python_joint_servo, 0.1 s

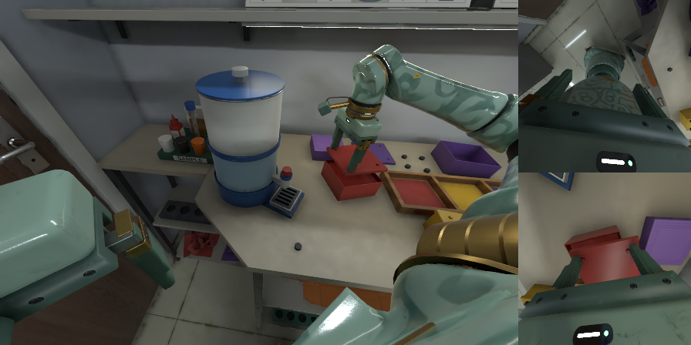R joints 130 94 -105 117 -131 127 -86, 378 -472 100, 1 0 -100, 90 -44 1, 87. L joints 147 23 -89 127 164 -97 129, 281 50 227, 0 0 -100, 0 -100 0, 110. Torso joints 234. Base. Head -35 43. Camera 179 -48 413, 60 -42 -68, -57 -82 0
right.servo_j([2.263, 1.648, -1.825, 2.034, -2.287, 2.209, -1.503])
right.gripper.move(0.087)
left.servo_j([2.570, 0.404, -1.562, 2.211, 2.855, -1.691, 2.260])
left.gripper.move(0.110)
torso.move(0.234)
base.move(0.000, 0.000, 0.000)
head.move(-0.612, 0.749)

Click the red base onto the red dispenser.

right.servo_j([2.253, 1.691, -1.801, 2.070, -2.314, 2.253, -1.554])
right.gripper.move(0.081)
left.servo_j([2.569, 0.404, -1.563, 2.211, 2.854, -1.692, 2.260])
